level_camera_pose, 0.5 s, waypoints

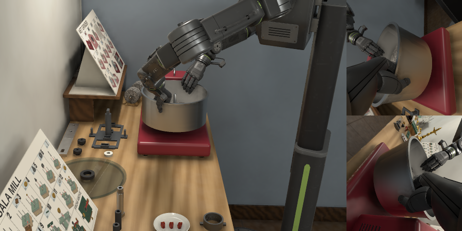R 99 618 1667, -36 93 8, -27 -2 -96, 0, tips 17 44 100, 17 53 107, 4 51 107, -10 50 103, -24 50 92. L -26 615 1431, -29 94 20, -68 -5 -73, 0, tips 19 -48 100, 18 -57 108, 2 -52 108, -10 -52 102, -24 -49 92. Base. Camera 795, 2 40 91, 100 -5 0
R525655667464593508473498404000t500500500i500500500m500500500r500500500l500500500 L494654608471594520432495427000t500500500i500500500m500500500r500500500l500500500 B500500500

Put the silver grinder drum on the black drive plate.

R526654668463593507473497404000t500519488i500474489m500486493r501493497l501496499 L493653607471594520433495426000t498480486i498528489m503518492r500504499l501503500
